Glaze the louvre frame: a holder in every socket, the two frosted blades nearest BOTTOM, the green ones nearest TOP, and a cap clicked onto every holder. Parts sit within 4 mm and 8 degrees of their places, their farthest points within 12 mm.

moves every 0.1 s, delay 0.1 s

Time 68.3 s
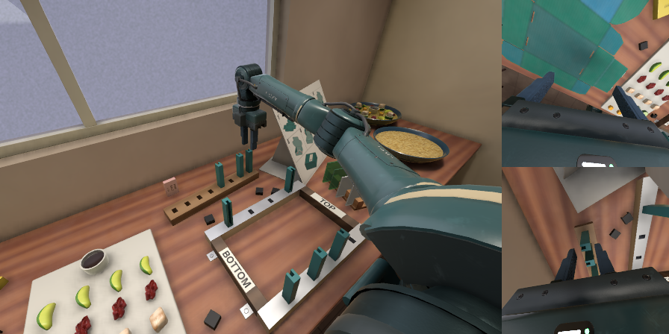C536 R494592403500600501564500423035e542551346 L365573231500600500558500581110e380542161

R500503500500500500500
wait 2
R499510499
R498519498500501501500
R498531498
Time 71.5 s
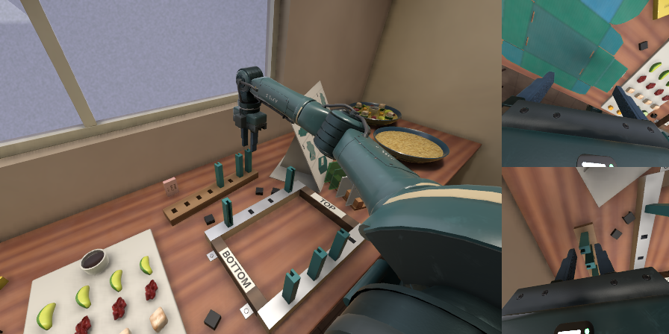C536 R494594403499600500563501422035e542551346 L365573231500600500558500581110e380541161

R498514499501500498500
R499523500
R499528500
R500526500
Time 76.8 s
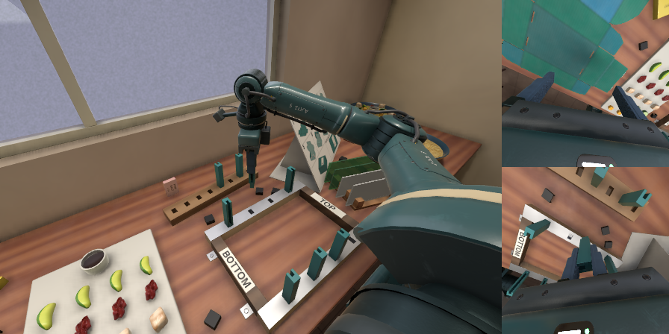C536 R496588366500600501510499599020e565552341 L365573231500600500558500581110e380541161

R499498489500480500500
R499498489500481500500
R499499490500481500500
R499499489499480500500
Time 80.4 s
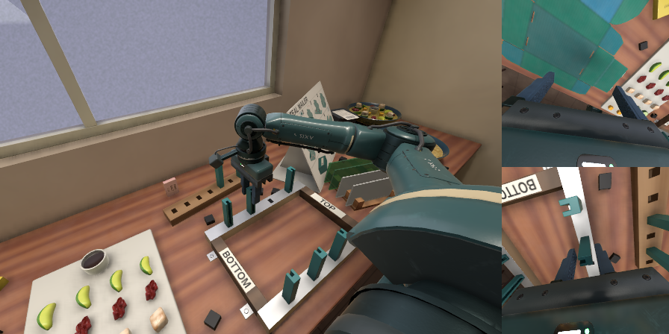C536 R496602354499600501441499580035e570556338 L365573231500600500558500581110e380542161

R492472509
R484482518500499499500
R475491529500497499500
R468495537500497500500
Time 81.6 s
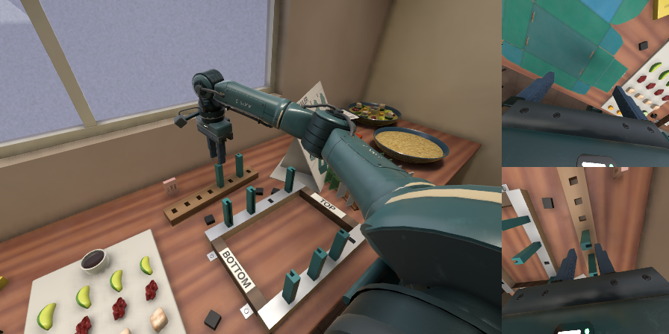C536 R471592383500600500434500575035e535551346 L365573231500600500558500581110e380542161

hold
R500501500
hold
hold
R500508500
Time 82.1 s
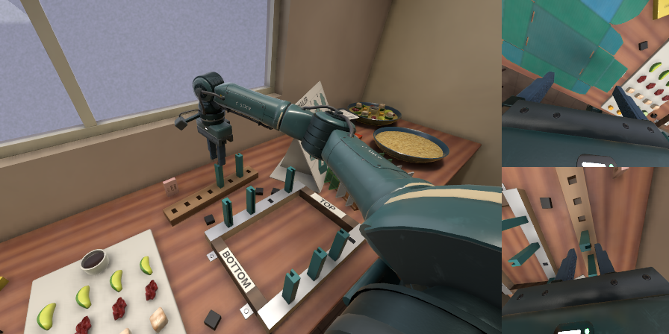C536 R471593383500600501434500575035e535552345 L365573231500600500558500581110e380542161

R500516499
R500525500500499500500
R500529500
R500527500
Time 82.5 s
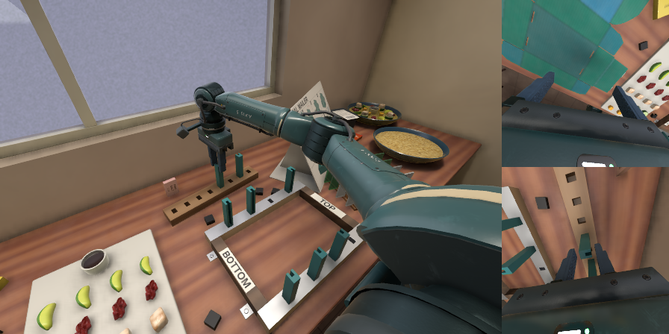C536 R470601383500600501434499575035e536554345 L365573231500600500558500581110e380542161

R500519500
R500510500
hold
hold
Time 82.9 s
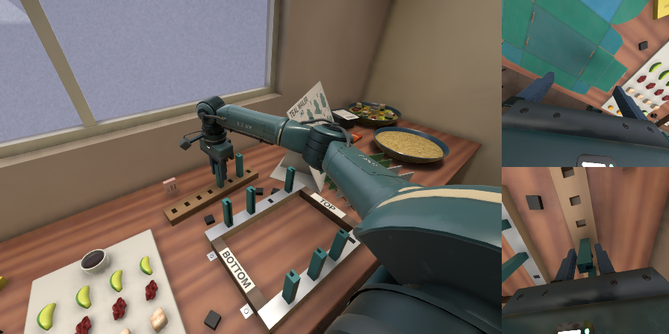C536 R470608382500600501434499575035e536558345 L365573231500600500558500581110e380542161

R500499500500500500465
hold
hold
hold
hold
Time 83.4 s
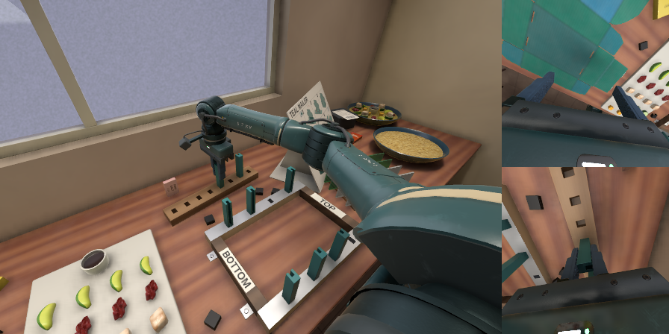C536 R470608382500600501434499575020e536558345 L365573231500600500558500581110e380542161

hold
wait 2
R500491500
R500481500
R500472500
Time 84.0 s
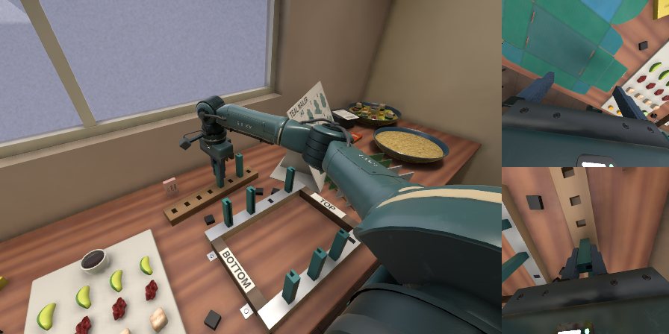C536 R470607382500600501434500575020e536557345 L365573230500600500558500581110e380542161

R501469499500502500500
R503475499500508500500
R506485497500514500500
R508492496500517500500
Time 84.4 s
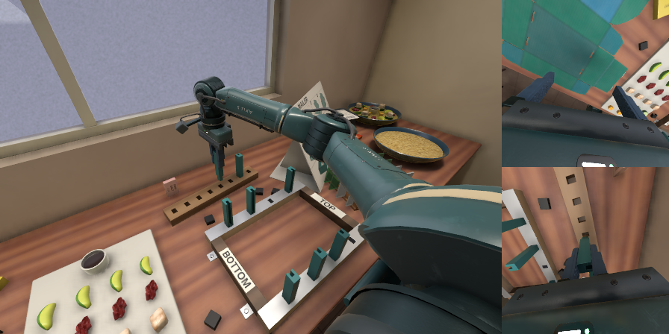C536 R471595382500600501440499580020e537552346 L365574231500600500558500581110e380542161

R508496496500519500500
R508498496499520500500
R508499496499520500500
R509499497500519500500
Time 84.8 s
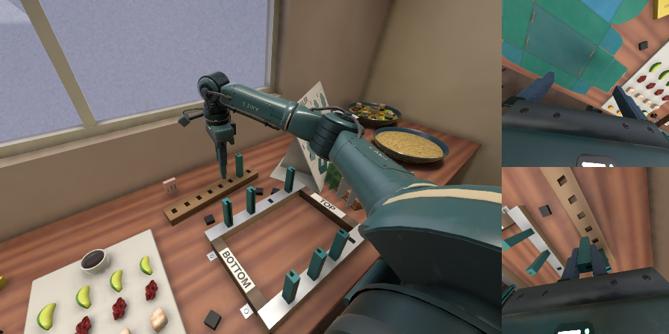C536 R474593381500600501461499592020e540552345 L365573231500600500558500581110e380542161

R509499497500519500500
R508498496500519500500
R508499496500520500500
R509499496500520500500
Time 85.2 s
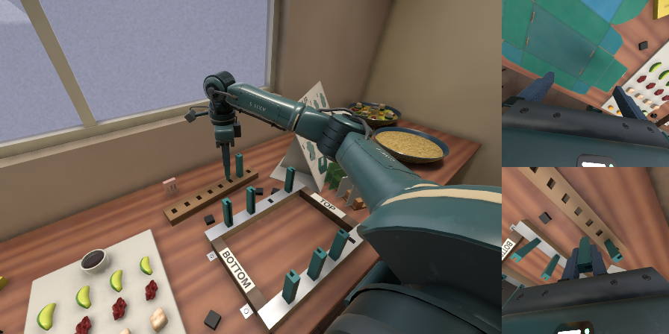C536 R478592379500600501488499599020e544553345 L365573231500600500558500581110e380542161

R509499496500519500500
R508498496500519500500
R508499496500519499500
R509499496500520499500
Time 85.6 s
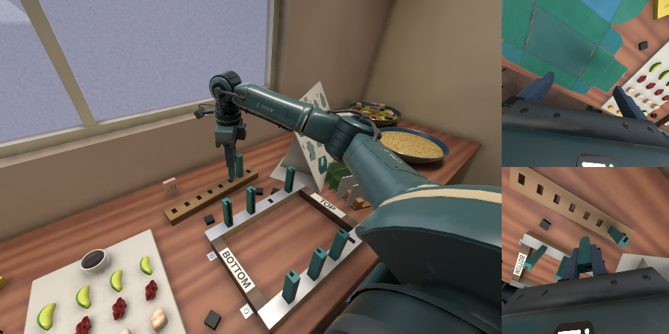C536 R482592377500600501518499598020e548554345 L365573231500600500558500581110e380542161

R509499497500520500500
R508498496500519500500
R508499496500519500500
R508499496500519500500
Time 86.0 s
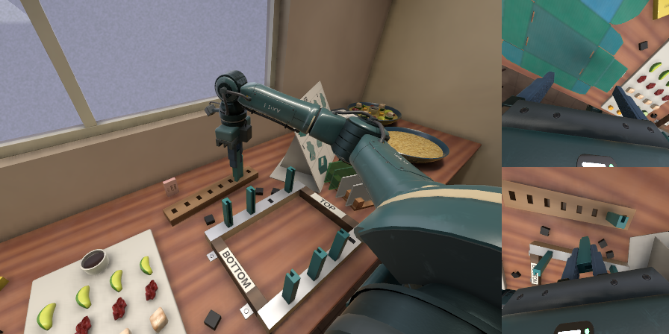C536 R485591376500600501545499589020e552554344 L365573231500600500558500581110e380542161

R508499497500520500500
R508498496500520500500
R509498496500519500500
R509499496500519500500e510498498
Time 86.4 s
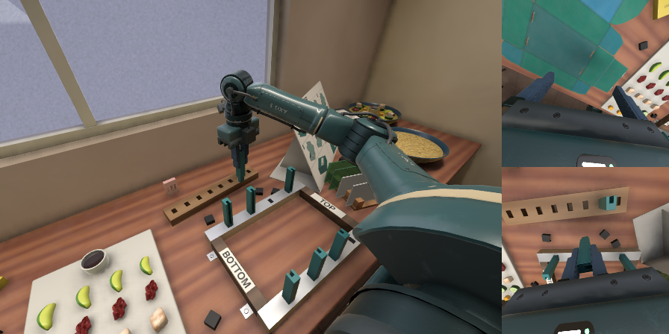C536 R489590374500600501569499572020e555555343 L365573231500600500558500581110e380542161

R509499497500520500500e512492498
R508498496500520500500e511492498
R508498496500519500500e509497498
R508499496500519500500e508498498
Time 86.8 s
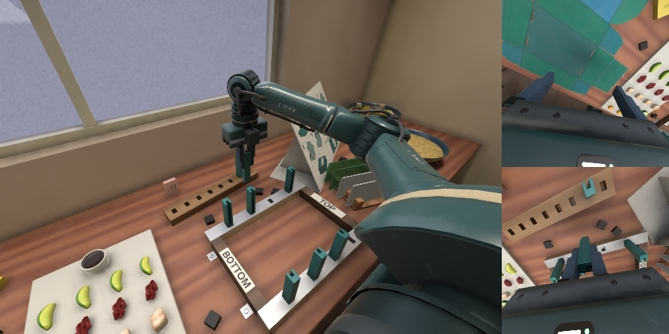C536 R493590373500600501587500550020e560553343 L365574231500600500558500581110e380542161

R509499497500519500500e510500497
R509499496500520500500
R509499496500520500500 L500500500
R508498496500519500500
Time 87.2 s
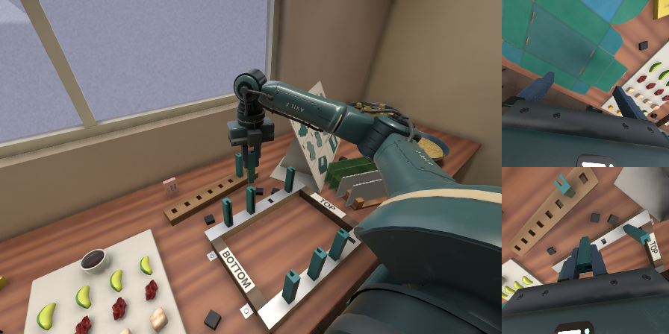C536 R496589371500600501597500523020e564552341 L365573230500600500558500581110e380542161

R508498497500519500500
R508499497500519500500
R508499496500520500500
R508499496500520500500
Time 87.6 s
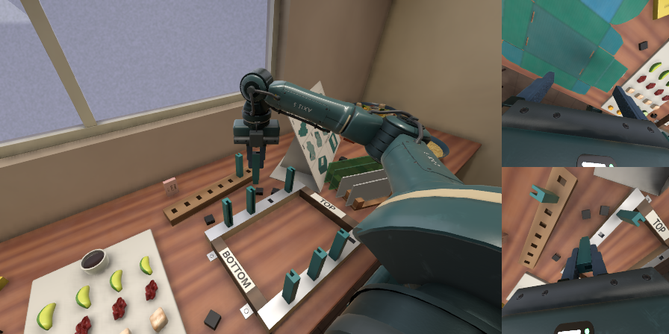C536 R500589370500600501600500494020e567552340 L365573231500600500558500581110e380542161

R508499496499519500500
R509499496499519500500
R509498496500520500500
R508498496500520500500
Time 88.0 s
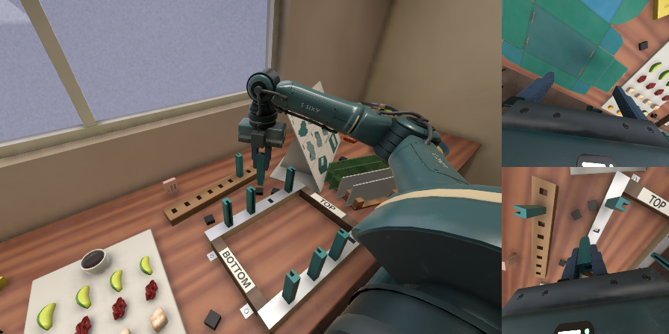C536 R503588368500600500594500466020e571552339 L365573231500600500558500581110e380542161

R508498497500519500500
R508499497500519500500
R509500496500520500500
R509501496500520500500
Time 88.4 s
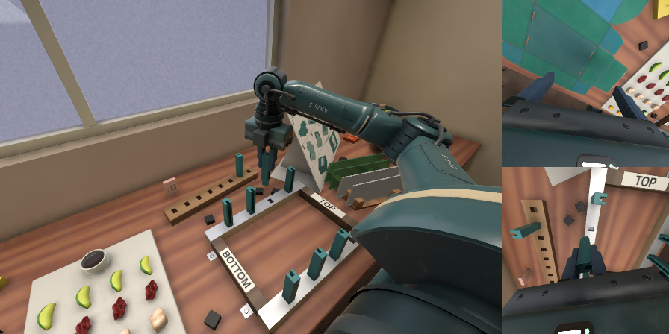C536 R507588367500600501580501440020e574552337 L365573231500600500558500581110e380542161

R508502496500518500500
R506506497500514499500
R504509498500509499500
R502508500500504500500
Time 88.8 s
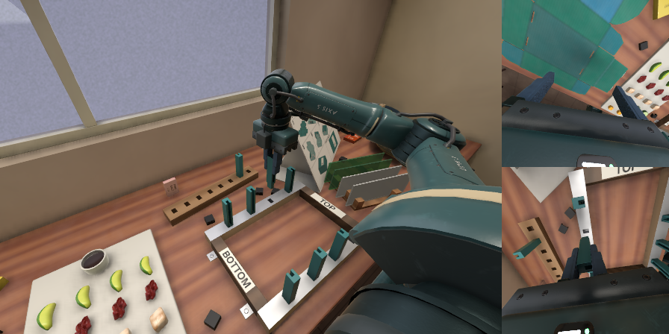C536 R510589365500600501562501422020e578551335 L365573231500600500558500581110e380542161

R501505500
R500502500
R500501500500500500500
R500500500
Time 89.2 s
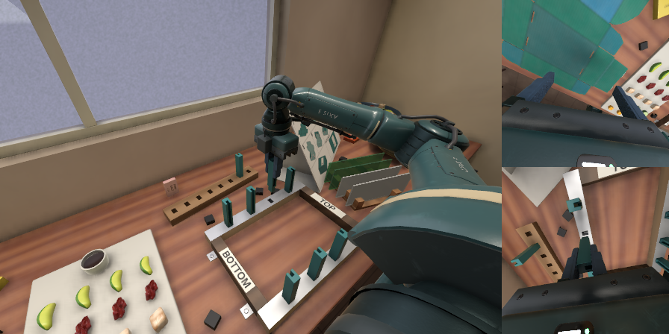C536 R511591365500600501559501419020e579552335 L365573231500600500558500581110e380542161

hold
R500501500
R500509500
R500518500
R500524500
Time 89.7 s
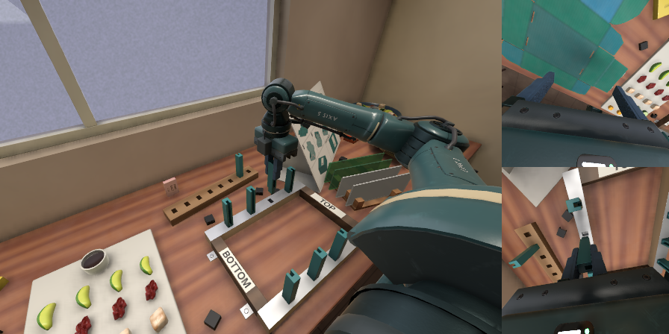C536 R511594365500600501559501419020e579552335 L365573231500600500558500581110e380542161

R500525500
R500523500
R500519500
R500516500
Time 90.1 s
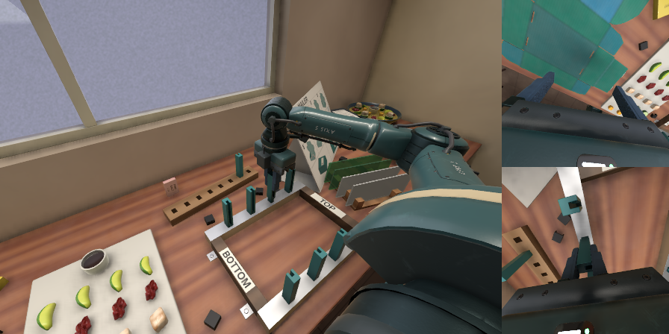C536 R511603365500600501559501419020e580555334 L365573231500600500558500581110e380542161

R500517500
R500516500
R500512500
hold
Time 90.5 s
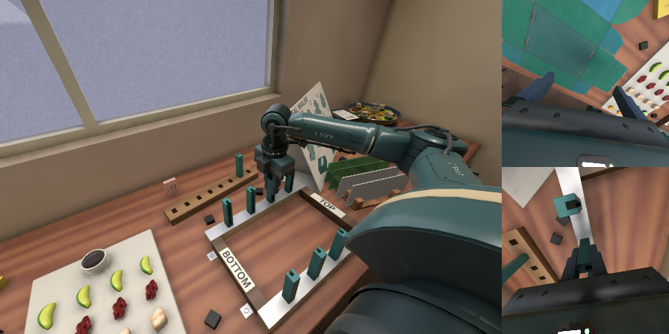C536 R511607365500600501559501419020e580556334 L365574231500600500558500581110e380542161

hold
R500506500499500500515
R500503500
R500502500
R500497500
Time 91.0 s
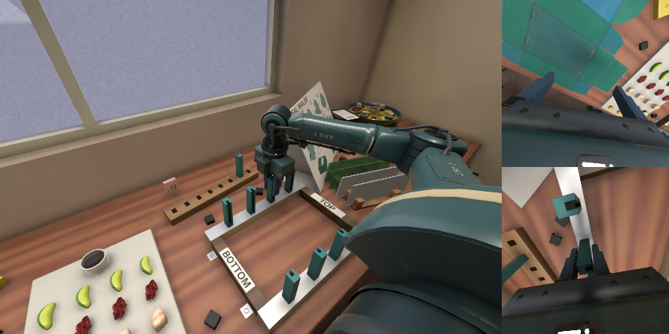C536 R511608365500600500559500419029e580556333 L365574230500600500558500581110e380542161

R500496500
R500496500
R500490500
R500481500
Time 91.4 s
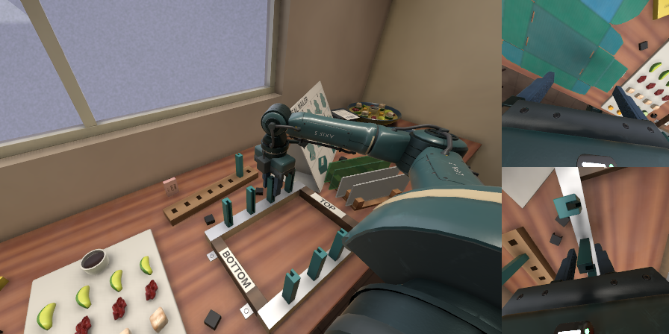C536 R511606365500600500559500419035e580556333 L365573231500600500558500581110e380542161

R499471500
R498467501
R492473510500499500500e488492508
R484483520500498500500
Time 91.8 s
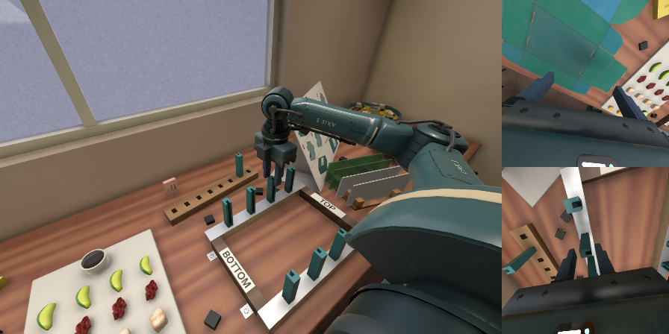C536 R510596365500600500559501419035e579553334 L365573231500600500558500581110e380542161

R475491532500497500500
R469495539500497500500
R466496542501497500500
R466497542501497499500
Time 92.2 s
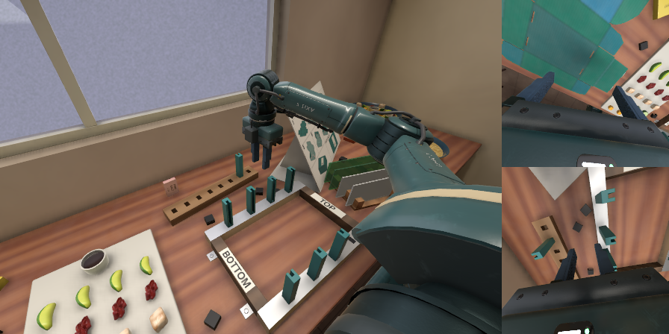C536 R501590377499600500562500422035e565553341 L365573230500600500558500581110e380542161

R469499539501497500500
R474502534501498500500
R484506523
R492509511501499500500
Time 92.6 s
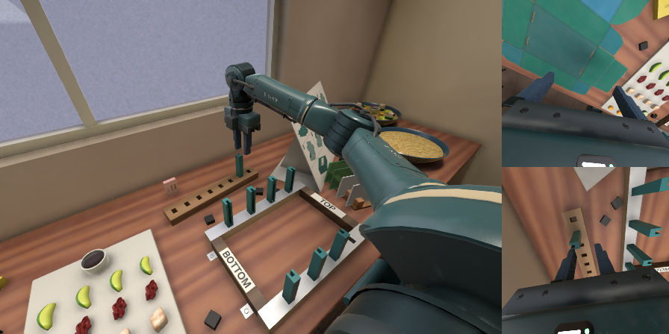C536 R488590393500600500565500424035e544550345 L365573231500600500558500581110e380542161

R498509504
R500506501
R500503501
hold
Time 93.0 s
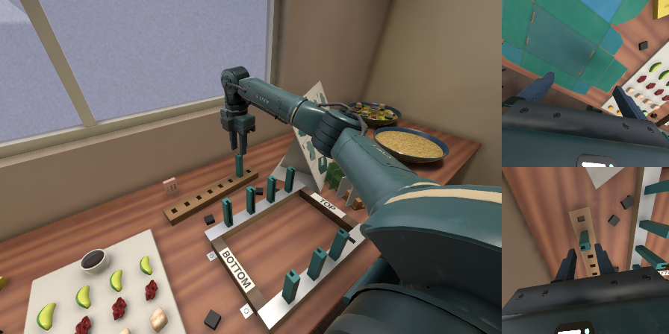C536 R486593396500600500566500425035e541551346 L365573231500600500558500581110e380542161

hold
hold
R500508500
R500516500
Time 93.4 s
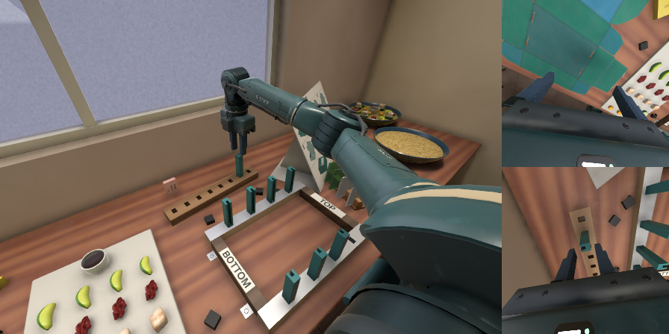C536 R486594396500600500566500425035e541552346 L365573231500600500558500581110e380542161

R500525500
R500530500
R500527500
R500518500
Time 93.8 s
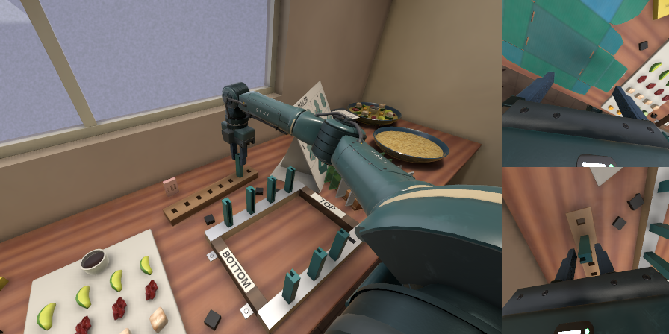C536 R486604396500600500566500425035e541555345 L365573231500600500558500581110e380542161

R500509500
hold
hold
R500500500501500500465
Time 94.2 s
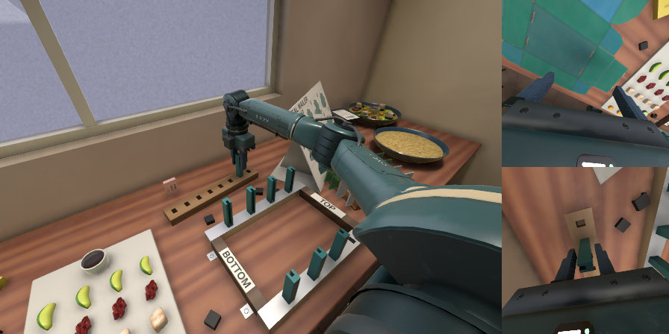C536 R486608396500600500566500425035e541557345 L365573231500600500558500581110e380542161

hold
R500500500500500500500
hold
hold
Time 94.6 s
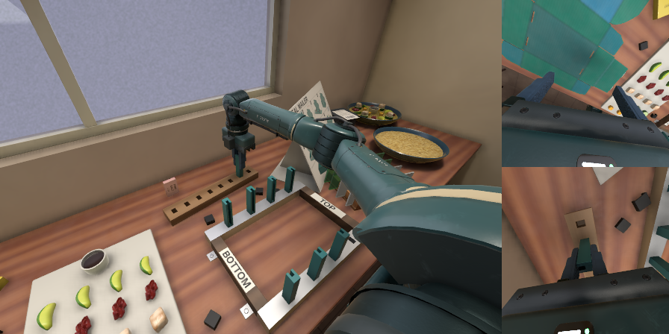C536 R486608396500600501566501425020e542557345 L365573231500600500558500581110e380542161

hold
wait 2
R500491500
R500481500
R500471500
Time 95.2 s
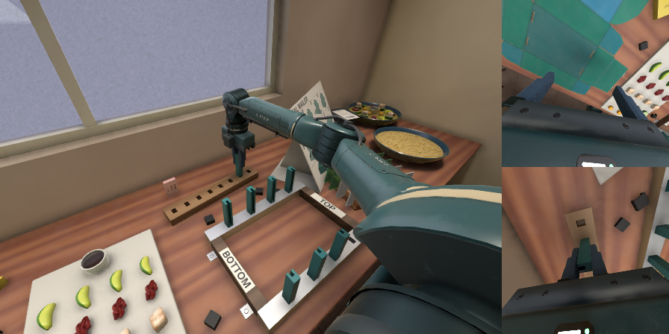C536 R486605396500600501566501425020e541557345 L365573230500600500558500581110e380542161

R502465498
R509465493
R518470486
R530479477499501500500
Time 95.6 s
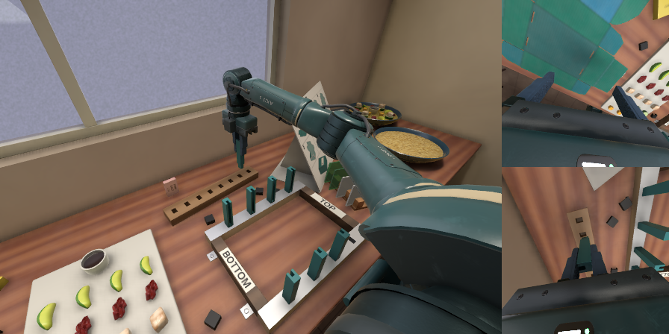C536 R488592394500600502566501425020e543552345 L365573231500600500558500581110e380542161

R539486470
R544494466499502500500
R544497465
R544500465499501499500
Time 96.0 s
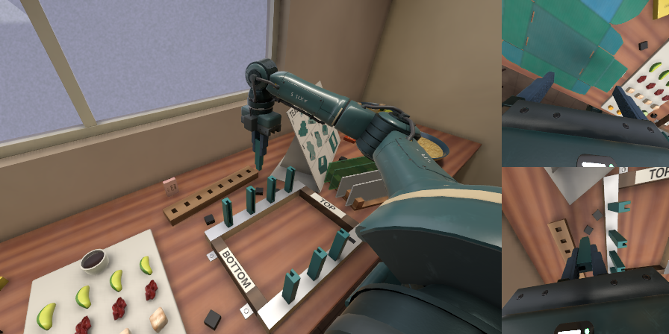C536 R505586382500600502564501423020e563551342 L365573231500600500558500581110e380542161

R544501465499501499500
R544502465499501500500
R543501465499502500500
R542501464
